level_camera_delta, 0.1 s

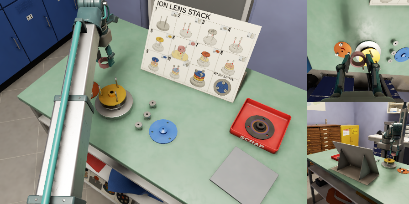R -198 674 737, 0 100 1, 90 0 -44, 43. Camera 845, -2 78 62, 100 3 0

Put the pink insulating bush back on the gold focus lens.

R518503440500500500494
